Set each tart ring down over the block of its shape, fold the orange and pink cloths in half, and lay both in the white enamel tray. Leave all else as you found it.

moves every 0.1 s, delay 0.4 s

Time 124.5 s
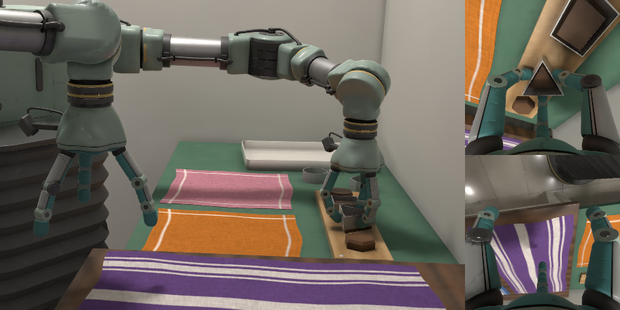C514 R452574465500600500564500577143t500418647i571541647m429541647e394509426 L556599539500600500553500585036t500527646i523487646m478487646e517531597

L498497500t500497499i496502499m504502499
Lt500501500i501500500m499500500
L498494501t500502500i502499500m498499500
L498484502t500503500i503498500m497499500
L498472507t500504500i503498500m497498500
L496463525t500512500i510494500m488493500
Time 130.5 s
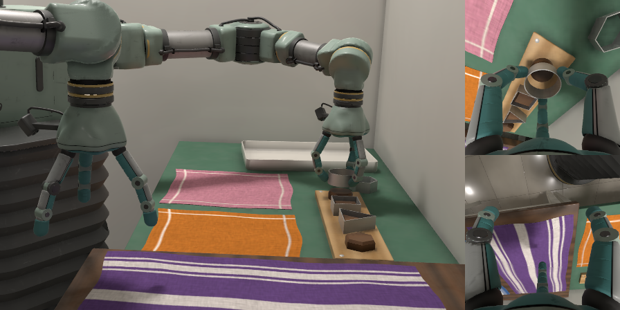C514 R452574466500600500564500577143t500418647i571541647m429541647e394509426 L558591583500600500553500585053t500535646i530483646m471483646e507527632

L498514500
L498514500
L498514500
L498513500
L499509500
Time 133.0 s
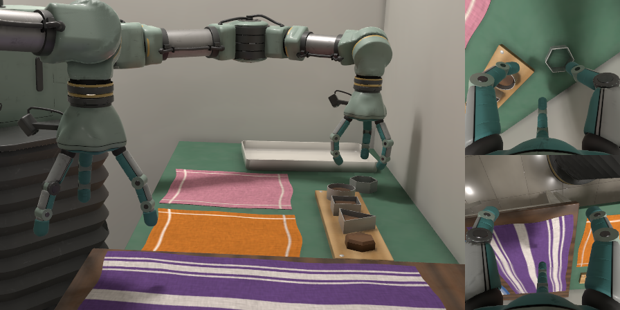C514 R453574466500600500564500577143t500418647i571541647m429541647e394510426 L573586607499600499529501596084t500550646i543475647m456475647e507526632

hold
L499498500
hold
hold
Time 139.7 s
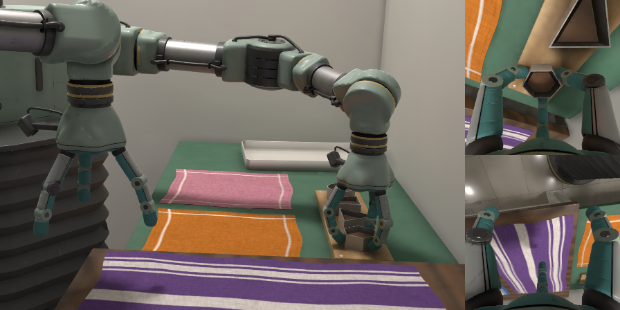C514 R452574465500600500564500577143t500418647i571541647m429541647e394509426 L556599516500600500553500585048t500531646i529483646m472485646e516532575

R497499497t500510499i491495499m509495499 L498495500t500502500i502499500m498499500
R490501489t500507500i491495500m509495500 L498485500t500503500i502498500m497499500
R482504479t500505500i490495500m510495500 L494474499500502500500t500504500i503498500m497498500
R470507466t500505500i490494500m510494500 L482461492500510500500t500506500i504497500m495497500
R463509457t500506500i490494500m510494500 L465456483500520500500i503498500
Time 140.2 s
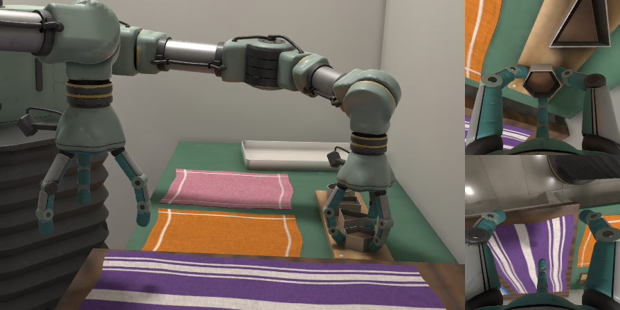C514 R452574465500600500564500577123t500431647i560534647m440534647e394509426 L556598516500600500553500585052t500533646i531482646m471483646e516532575

R464508459500501500500t500507500i490494500m510494500 L450465474500530500500m497498500
R471507467t500508500i490494500m510494500 L439479469501537500500
R479505476t500509500i490494500m510494500 L434492466501541500500
R483504480t500509500i490494500m510494500 L434497465500542501500
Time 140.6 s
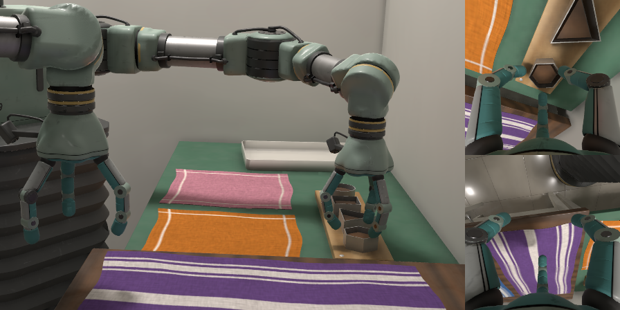C514 R444576456500600500564500577100t500438647i548528647m452528647e383511421 L551588514500600500561500579062t500539646i534480646m466481646e516526576

R484503481t500509500i490494500m510494500 L433499465500542501500
R484503481t500510500i495497500m505497500 L433499465500542501500
R484503482t500512500i495497500m505497500 L432499465500542500500
R484503482t500512500 L432499465500542500500
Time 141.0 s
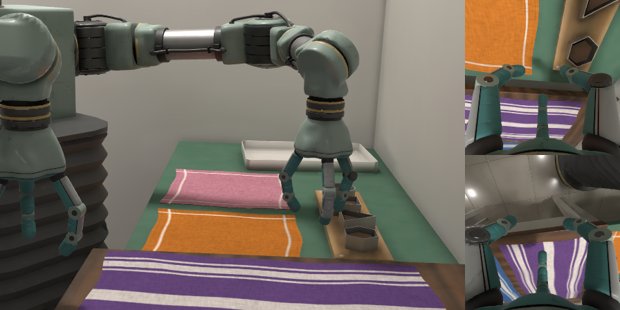C514 R435578446500600500565500576076t500448647i537521647m463521647e371513418 L530583504501600500589499545064t500540646i535480646m465480646e515522573

R484503482t500505499i490494498m510494498 L433499465500542500500
R484503482t500503500i499500500m501500500 L433499466500542501500
R484503482t500502500i501501500m499501500 L433499466500541501500
R484503482 L433499466500541501500
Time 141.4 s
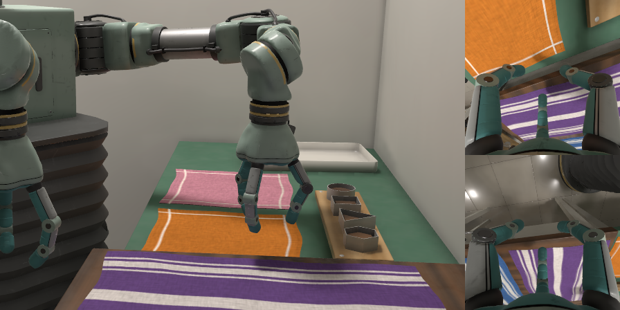C514 R430580440500600500565500576056t500462647i530517647m470517647e363514417 L507583492501600500600499497064t500540646i535480646m465480646e512520562

R484503482 L433498466500541500500
R484503482 L434499466500542500500
R484503482500501500500 L434499467500541500500
R485503483 L438499468499539501500
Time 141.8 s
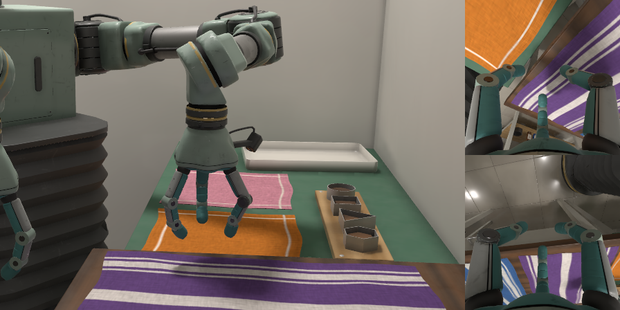C514 R424581433500600500565500576051t500465647i528517647m472517647e356516416 L484583481500600500587500450064t500540646i535480646m465480646e506518548

R488502487 L448498474499533501500
R491501491 L461498481499525501500
R495499496 L477499489500515500500
hold
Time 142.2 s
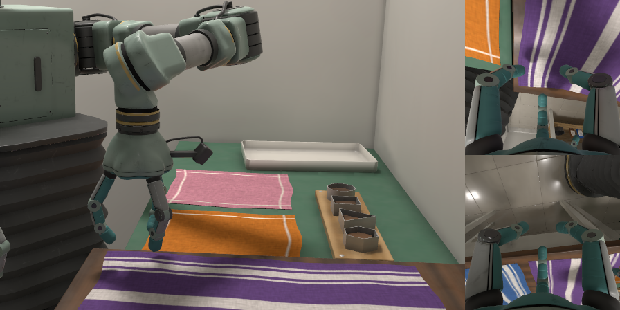C514 R419583427500600501565500576052t500466647i529517647m471517647e349517416 L462583470501600501554500416064t500540646i535480646m465480646e494516531

L497499500
R500499501
hold
hold
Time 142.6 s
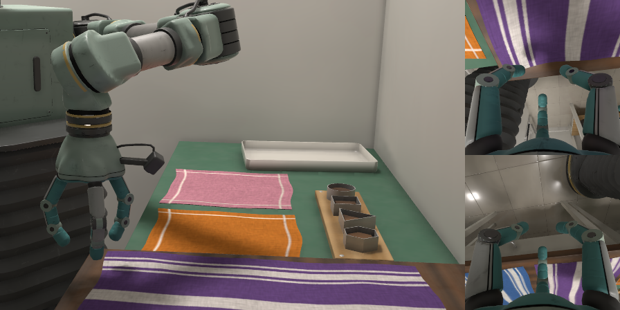C514 R416584424500600501565500576052t500466647i529517647m471517647e347517417 L451583465500600501533500406064t500540646i535480646m465480646e488516524

hold
hold
R499497502 L501499502
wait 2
L500499502
R500498502
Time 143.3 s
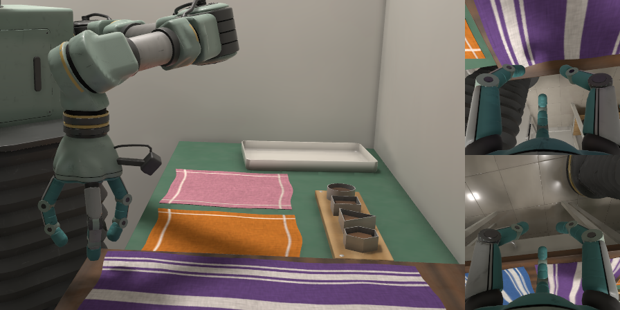C514 R416584424500600500565500576052t500466647i529517647m471517647e347518417 L451583465500600501533500406064t500540646i535480646m465480646e488516524

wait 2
B499501504
B498505517
B495511535
B492516551
B490519562
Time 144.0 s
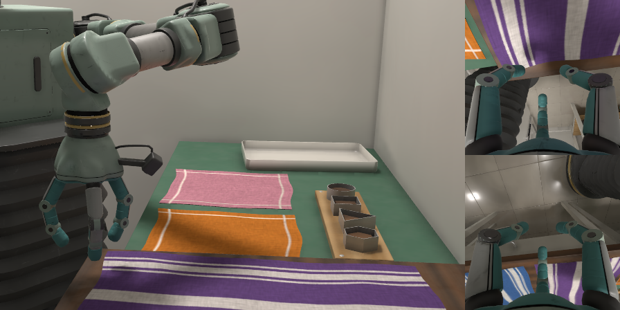C514 R416583424500600500565500576052t500466647i529517647m471517647e347517417 L452584465500600501533501406064t500540646i535480646m465480646e488516525

L500498504499500500500 B490521567
B490521565
B491518558
B493514546
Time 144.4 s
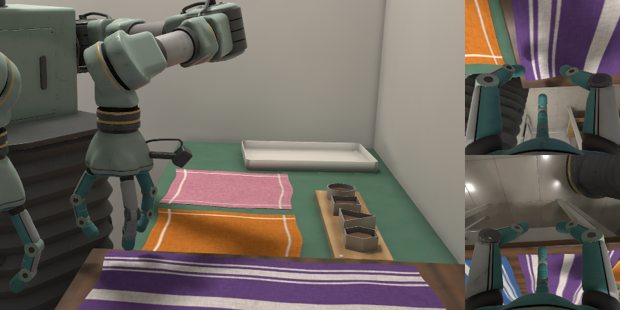C514 R435583437500600500554500584052t500466647i529517647m471517647e367517419 L465584482500600501546501411064t500540646i535480646m465480646e493516546

B496508529
B498504513
B500504514
B499510528
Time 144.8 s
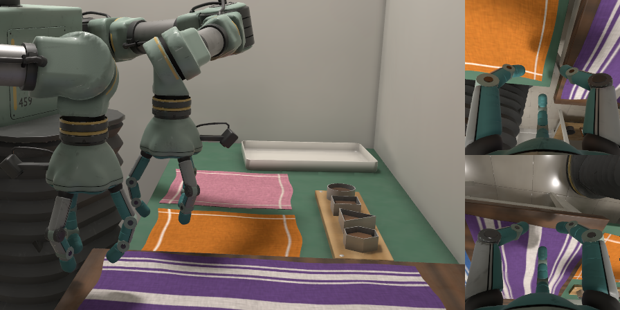C514 R456583456500600500539500592052t500466647i529517647m471517647e392517427 L478583505500600500560500420064t500540646i535480646m465480646e494516572

B498516546
B497521559
B497524566
B497524566
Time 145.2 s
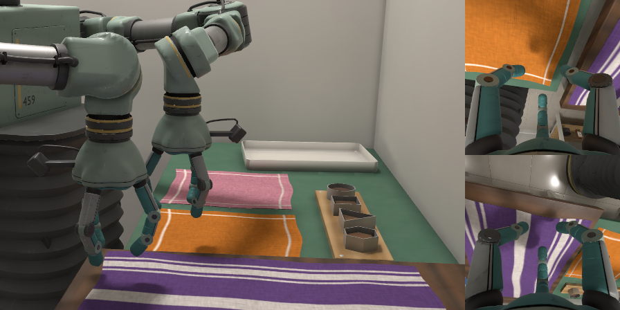C514 R463584461500600501534499594052t500466647i529517647m471517647e401517430 L481584511500600501565501424064t500540646i535480646m465480646e494516581

B497522560
B498517548
B498511532
B499504514
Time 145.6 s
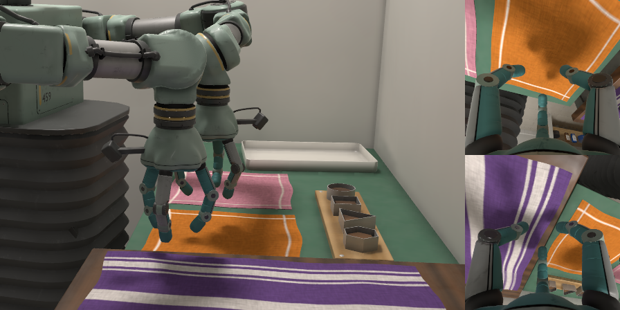C514 R484583489499600500516500599052t500466647i529517647m471517647e428517445 L493583542500600500577500437064t500540646i535480646m465480646e493516611

hold
hold
hold
hold
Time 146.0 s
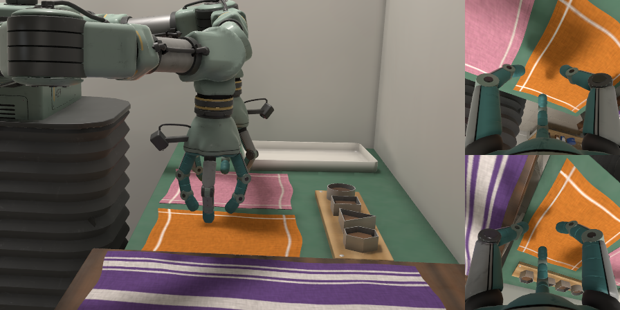C514 R492583504500600500506500600052t500466647i529517647m471517647e441517455 L496583557500600500583500445064t500540646i535480646m465480646e489516626

hold
hold
hold
hold
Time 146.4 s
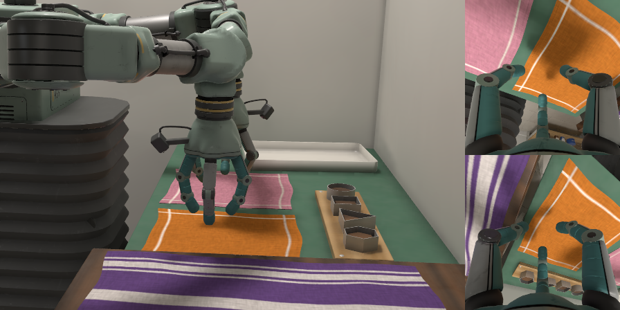C514 R492583502500600500506500600052t500466647i529517647m471517647e441517454 L496584556500600501583500445064t500540646i535480646m465480646e489516626

hold
hold
hold
R499513503 L499513503t500496500i497502500m503502500
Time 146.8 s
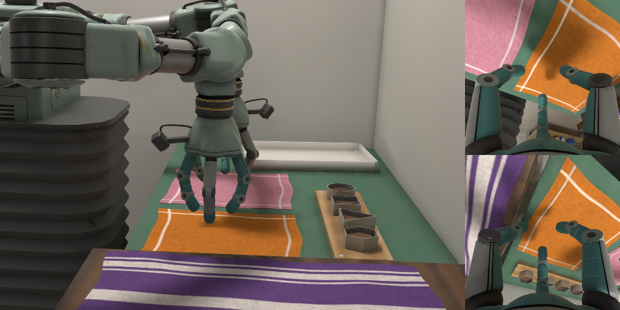C514 R492583503500600500506500600052t500466647i529517647m471517647e441517455 L496584556500600500583500445064t500540646i535480646m465480646e489516626

R500528504 L499527504i496503500m504502500
R500542504 L499542505500499500500t500496500m504502500
R501546504500499499500 L499546505t500500501i499500500m501500500
R500542504 L499542505t500496499i495503499m505503499
R499533503 L498532503t500498500i498501500m502501500
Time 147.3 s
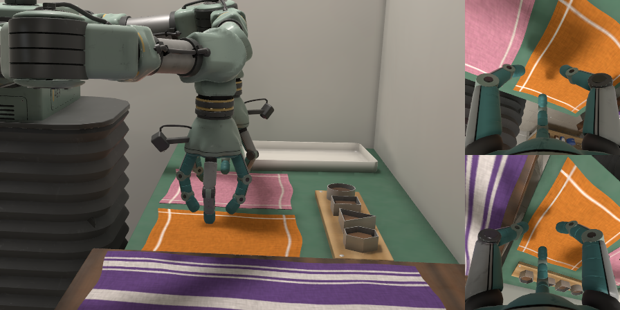C514 R492585503500600500506500600052t500466647i529517647m471517647e442519455 L496586557500600500583500445061t500538646i534480646m466481646e489518626

R499519502 L498518502t500496499i495503499m505503499
L498508501t500501500i501500500m499500500
R499503500499500500500 Lt500496499i495503499m505503499
R499503500 L500503501500500500500t500493498i492505498m509505498
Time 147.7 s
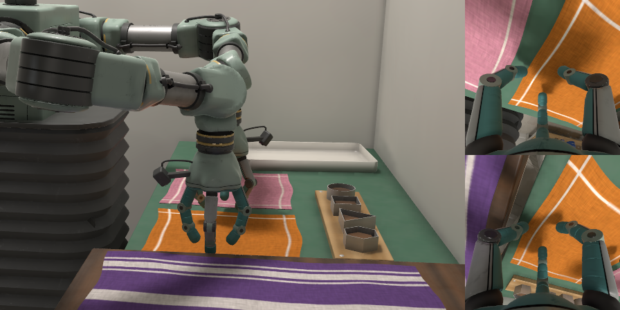C514 R493600504500600500505500600052t500466647i529517647m471517647e444527455 L496600558500600501584500445053t500535646i530483646m470483646e490528627

Lt500489498i487507496m513507497
hold
Rm499501501 Lt500494499i497502499m506504499
Rt500508500i494497501m506497501 Lt500493499i498501500m503502500
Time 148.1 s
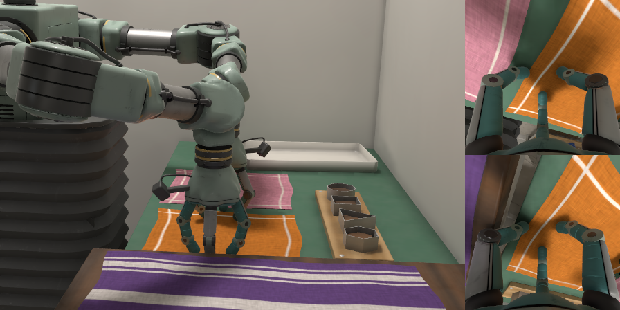C514 R493603504501600500505500600052t500466647i529516646m471516646e445527456 L496603558500600500584500446049t500534646i527485646m472484645e490529627

R498502502t500512500i491495501m510495501 L497502501t500493499i498501500m502501500
R498503503t500512500i493497501m510494500 L497502500m503502500
R498505503t500512500i500502500m501501499 L497503499t500492498i497502499m503502499
R499506503t500503499i492498498m508497497 L497504498i497502500
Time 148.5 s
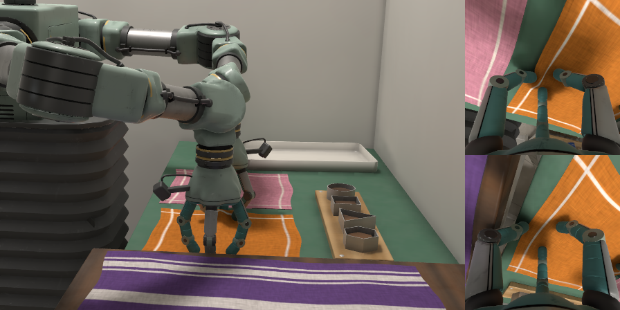C514 R493603504500600500505500600052t500466647i530517646m471516646e445527456 L496603558501600499584499445029t500528645i517490643m483490643e490529627

R499506503t500504498i487496497m512495496 L497504497t500492498m502501499
R499506505t500507496i483493495m515492495 L496504498m502501500
L496504498i498501500m502501500
Rt500505498 Lt500495500m502502500
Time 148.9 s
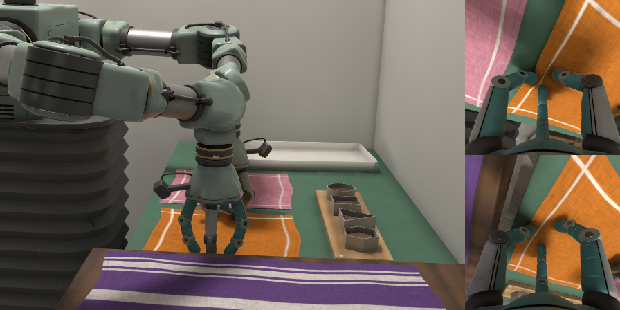C514 R493603505501600500505500600039t500480647i529513647m474513647e445527456 L497603557501600499584498446023t500525645i514492642m485492643e490529626

Rt500503499
Rt500503500i496499500 Lt500495500i498501500m502502500
Rm501500500 Lm502502499
Ri498500500 Lt500495499i498501499m503502499
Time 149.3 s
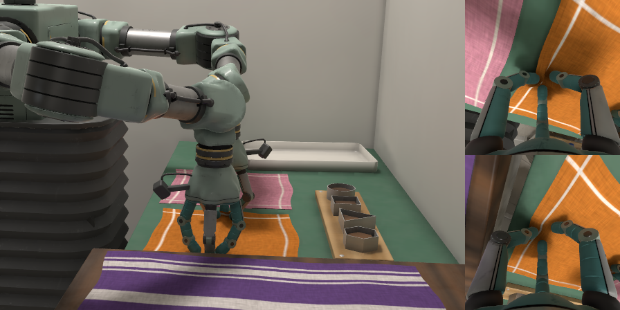C514 R493603506500600499505501600017t500485643i518508643m488506642e446528457 L497604556502600499584498446017t500521644i512493643m487492643e490530625

Rt500503500i498499500m502499500 Lt500495499i498501499
hold
R500502503t500505499i497498499m504498499 Lt500493499i496502499m504502499
R500501502t500508498i494496497m506496497 L497501501500500501500t500491497i493504497m506503497
R499499502500500500500t500508497i494496496m506496497 L498499501500500500500t500491497m507504497
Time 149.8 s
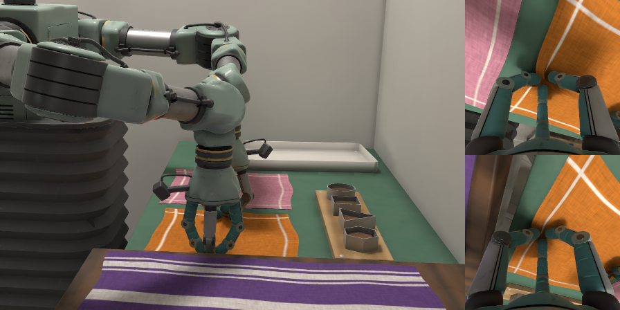C514 R493604505500600499506501600009t500486643i511507642m491505642e446528457 L497604556502600499584498446012t500519644i510494642m490494642e490529625

R498497502t500508497i494497497m505497497 L499497501t500491497i493504496m507503497
R498494503t500506498i495498498m505498498 L499495500i493504496
R498494503 Lt500494498i492504496m507503497
Rt500505498i495497498m505497498
Rt500506498i494497497m506496497 Lt500494498i491504496m508503497
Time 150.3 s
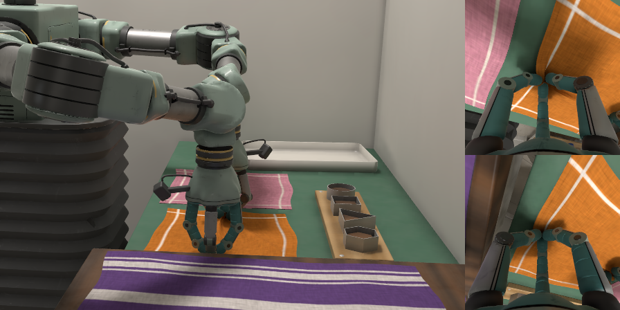C514 R493604505500600499506501600000t500491642i508504641m495503640e446528457 L497604556502600499584498446004t500513643i508496642m492497641e490529625

Lm508503496
Rm507496497 Lt500493497i491505495m509504496
Rt500507497i493496497 Li490505495
Rt500499503i504503505m496502505
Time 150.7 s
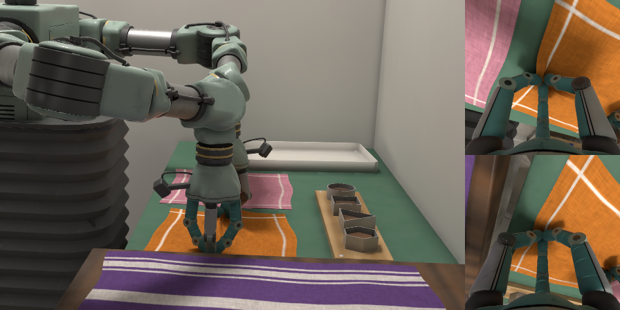C514 R493603506500600499506501600000t500492643i507504641m495503641e446527457 L497603556502600499584498446003t500512643i508496642m492497642e490529625

R497493501i503502505m497501505 L498493501t500493497
R494483501t500501502i502501503 L495483501i490506494
R494481501t500504500i498499501m502498501 L494481501t500492496m510504494
Rt500505500i496498500m504497500 Li489506494
Rt500505500i496498500m505497500
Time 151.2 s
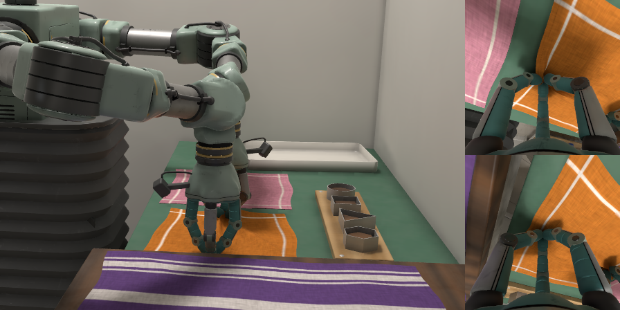C514 R492602506500600499506501600003t500491646i510506645m493505645e446527457 L497603556502600499584498446003t500511644i508496643m492497643e490529625

Rt500506500i496497500m506496499
Rt500503499i498499499m504497498
Rt500499499i501500499m500499498
Rt500488499i510505500m490505499
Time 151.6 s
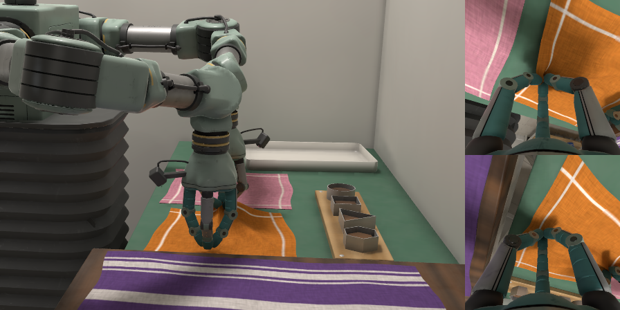C514 R491598506500600499506501600000t500494648i508505647m493505648e445525456 L495598556502600499584498446003t500511644i508496643m492497643e490525625

Rt500479500i518510500m480510499
Rt500480499i519511500m479512499
Rt500482499i514508499
hold
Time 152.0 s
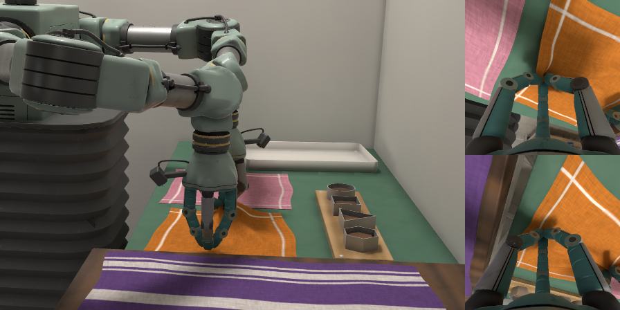C514 R491598506500600499506501600004t500491648i510506647m492505648e445525456 L496598556502600499584498446003t500511644i508496643m492497643e490525625

hold
hold
hold
hold
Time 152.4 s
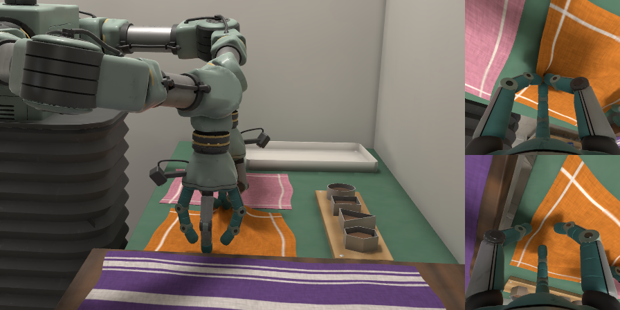C514 R491598506500600499506501600049t500468647i528516647m472516647e445525456 L496598556502600499584498446003t500511644i508496643m492497643e490525625

hold
R501505500
R503511499501500500500
R503515499
R501514500
R500509501
hold
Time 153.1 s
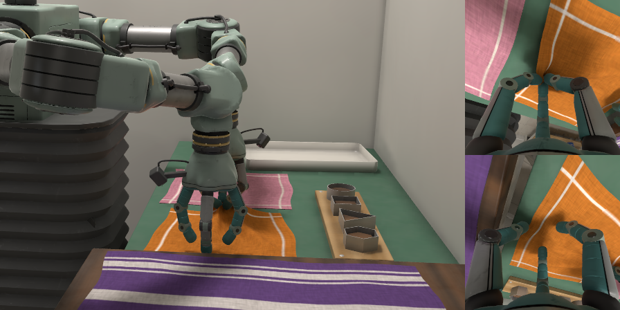C514 R492599506500600499506501600052t500466647i529517646m471517647e445526456 L496598556502600499584498446003t500511644i508496643m492497643e490526625

hold
Ri500501501
Rm499501501
hold
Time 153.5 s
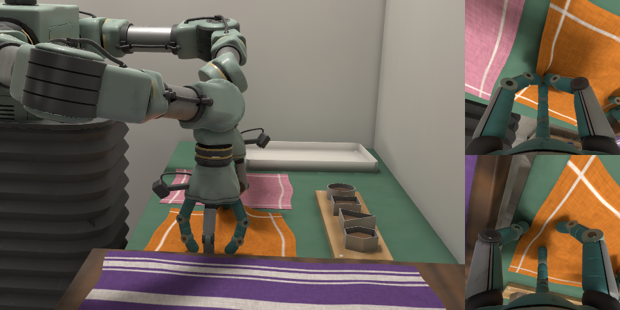C514 R492603506500600500506500600052t500466647i530516646m471517646e445528456 L496598556502600499584498446003t500511644i508496643m492497643e490525625

R499502501t500509500i493497501m506496501
R499503502t500513500i490495501m510494501
R499503503t500513500i489495500m511494500
R499505503t500512500i499502499m501501499
R499507503t500504498i490498497m508497497
